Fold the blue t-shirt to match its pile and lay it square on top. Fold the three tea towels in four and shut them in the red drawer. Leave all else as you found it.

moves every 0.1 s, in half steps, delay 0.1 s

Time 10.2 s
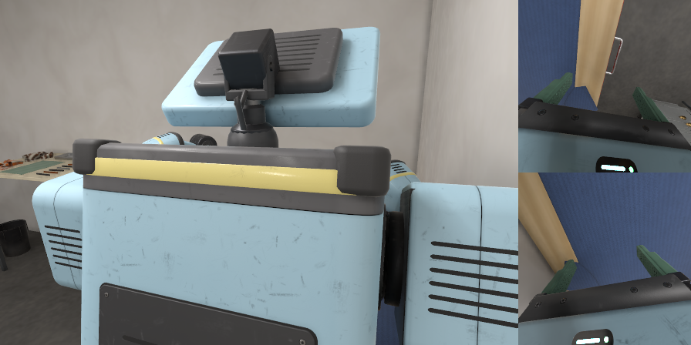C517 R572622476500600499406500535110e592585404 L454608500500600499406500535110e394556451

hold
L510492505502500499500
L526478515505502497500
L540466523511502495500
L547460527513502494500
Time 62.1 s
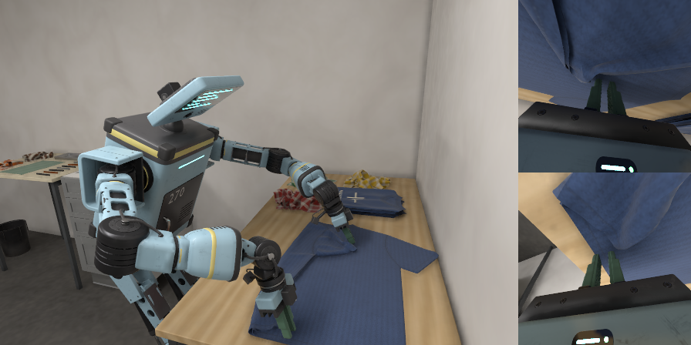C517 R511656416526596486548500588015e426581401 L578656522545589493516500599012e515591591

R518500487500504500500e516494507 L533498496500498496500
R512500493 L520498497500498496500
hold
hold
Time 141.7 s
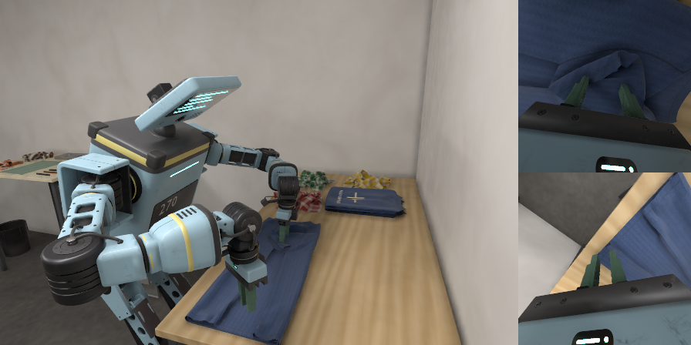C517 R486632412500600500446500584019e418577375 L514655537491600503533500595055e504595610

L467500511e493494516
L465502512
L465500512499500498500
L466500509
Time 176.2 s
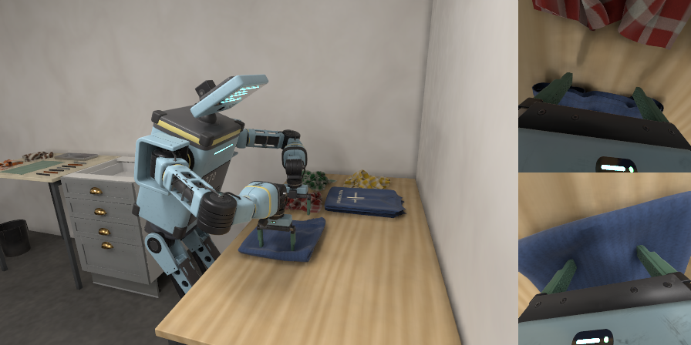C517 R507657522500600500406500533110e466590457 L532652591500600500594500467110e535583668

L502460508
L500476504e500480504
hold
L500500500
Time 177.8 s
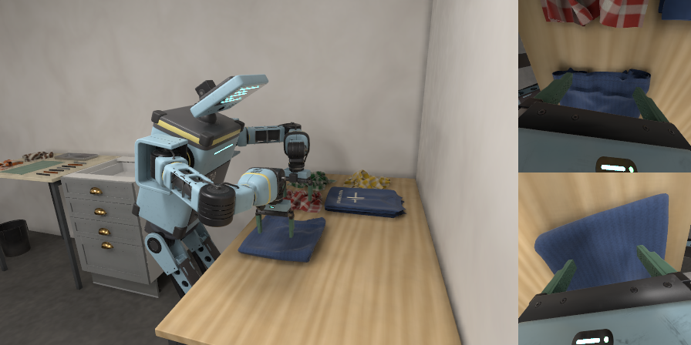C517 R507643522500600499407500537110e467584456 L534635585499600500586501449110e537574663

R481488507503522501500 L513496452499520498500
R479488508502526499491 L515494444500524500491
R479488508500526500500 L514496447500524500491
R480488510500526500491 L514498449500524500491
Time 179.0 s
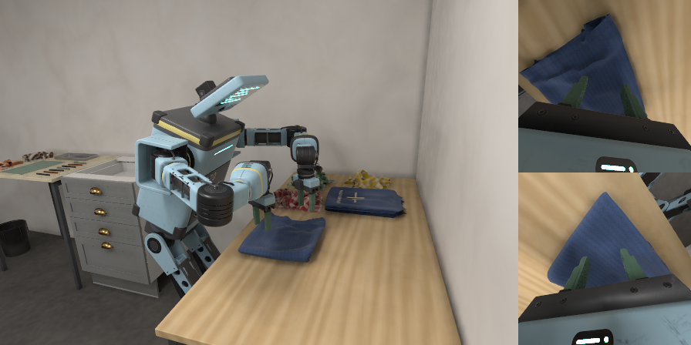C517 R495637527500600500443500582056e466584455 L540633553500600500548500412056e540574632

R485500509501530502500 L496502455500528500491
R486500508501530502500 L495502454500528500495
R485500507503530501500 L493504455500526500500
R485502507503530501500 L493504455502528499500
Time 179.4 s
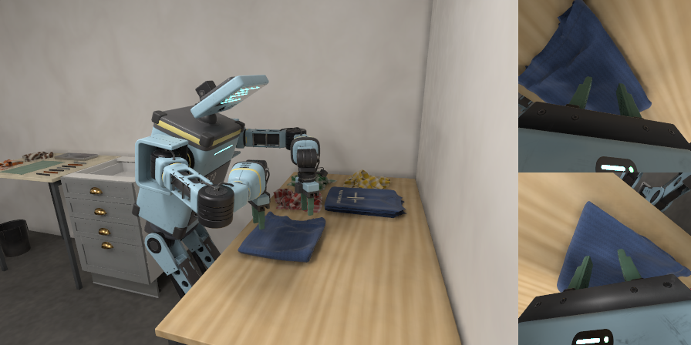C517 R491637529499600501467499594047e466585455 L538633542500600500525500403046e538575619

R486502508503532501500 L493506455502528499500e486494450
R488502507503532501500 L493508455503528501500
R488502507503532501500 L493508458504528500500
R488502507504532500500 L492510456504530500500
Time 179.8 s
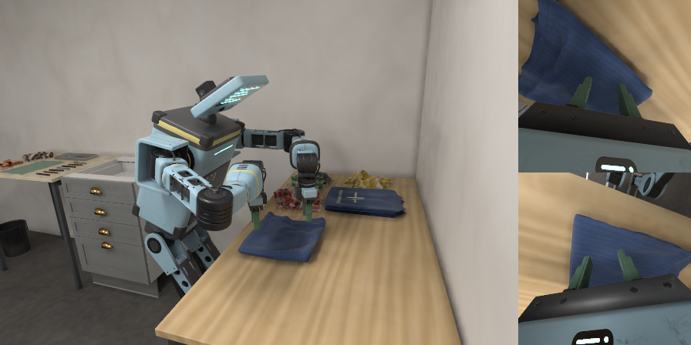C517 R488637530499600503488497599047e465586455 L537635533500600502506502400046e535574611

R488504507504534500500e492502495 L492510456503530498500
R490506506505534501500 L490510457503530498500
R490506506506534499500 L490512457504530500500
R490508506506534499500 L488514458506530499500
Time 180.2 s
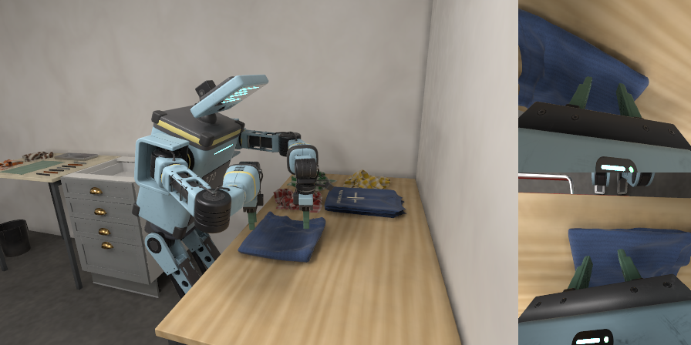C517 R485638532501600507517493598047e463588454 L535637522501600506480506402046e527576596

R490506506504532500500 L488512461505528497500
R493504504503520501500 L493506476502516499500
L498502492
hold
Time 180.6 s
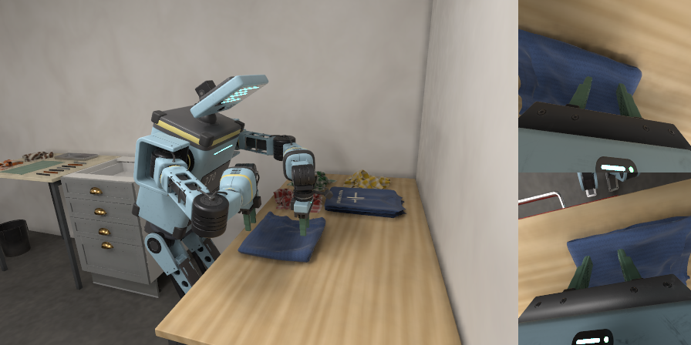C517 R484639533502600509533491594047e462590454 L533639517503600508467509406046e522577589

hold
B500499500
B500495500
B500487500
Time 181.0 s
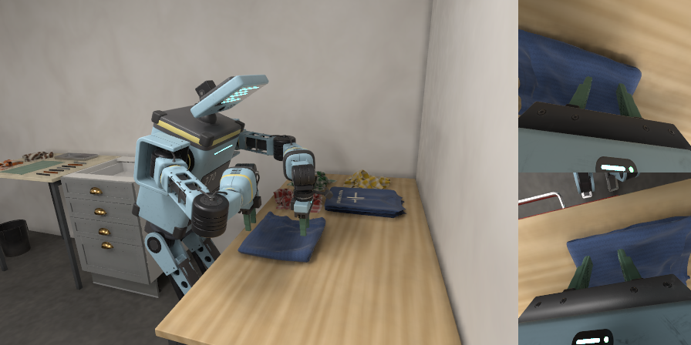C517 R484639533502600509532491594047e462590453 L533639516503600508468508406046e522577588

B500479500
R500500496 B500474500
B500473500
B500476501
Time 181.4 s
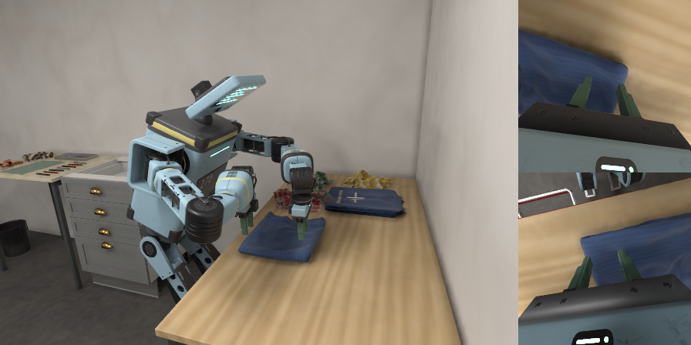C517 R480639522502600509532491594047e458590443 L529639506503600508468508406046e519577578

B500482501
B500491500
hold
hold
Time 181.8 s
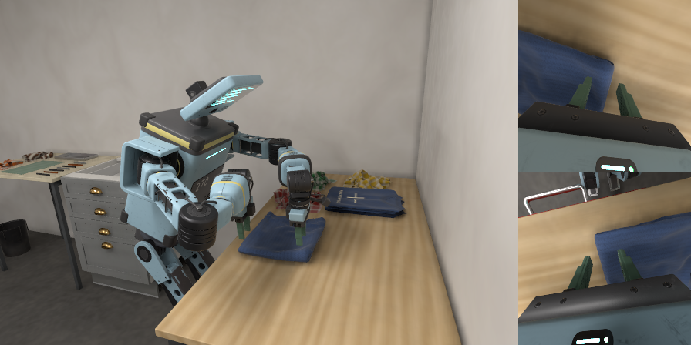C517 R479639517502600509532491594047e457590439 L527639501503600508468509406046e517577573

hold
hold
hold
L500500500
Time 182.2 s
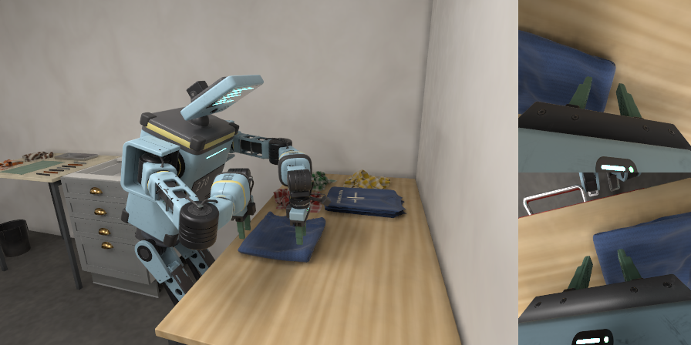C517 R479639518502600509532491594047e457590439 L528639501503600508468508406046e517577574

hold
hold
hold
R500512500 L500512500
R500524500 L499524498
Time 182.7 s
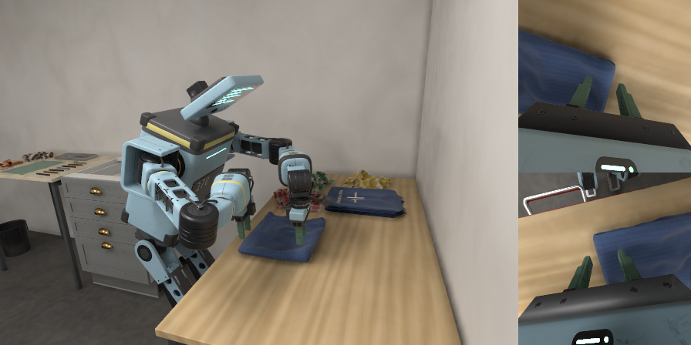C517 R479639518502600509532491594047e457590439 L528639501503600508468508406046e517577574

R502528499 L499528498
R501526497 L499526498
R499526498 L499528498
R500526500 L499528498
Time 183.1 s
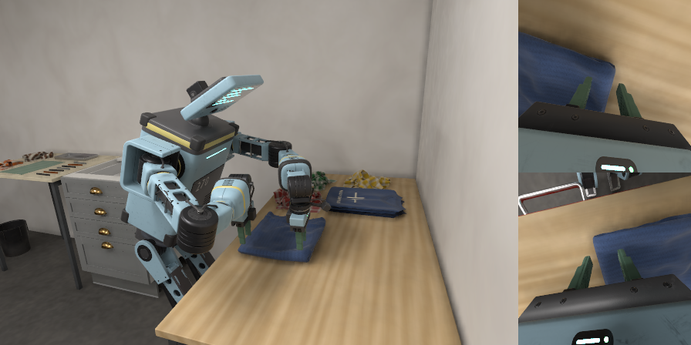C517 R479646518502600509532491594047e455594439 L527645501503600508468508406046e516581573

R500526500 L501528497
R502528499499500498500 L501528497
R501528497 L499526498
R499526498 L500526500502500499500
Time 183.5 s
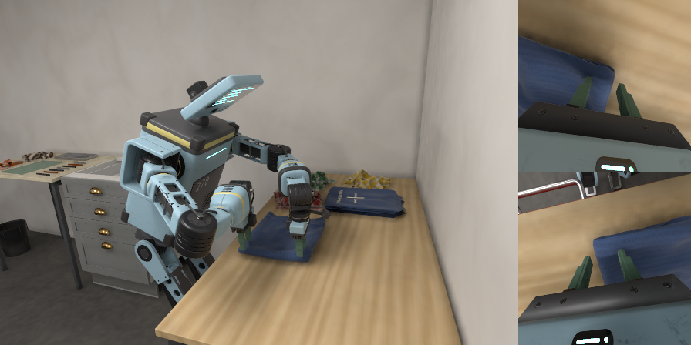C517 R479652518502600509532491594047e454598439 L527652501503600508468508406046e515585572

R502526499 L500528500
R500524500 L499526498
R500514500 L499516498
hold
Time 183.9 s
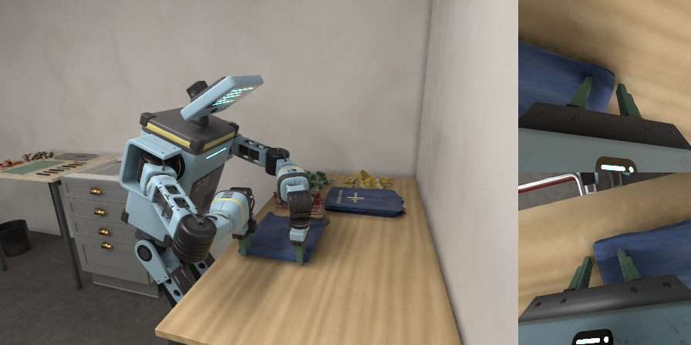C517 R479657517503600509532491594047e453600440 L527657501503600509468509406046e513587571

hold
R500502500
R500502500500502500500 L501502502
R500502500
R500504500 L500504500
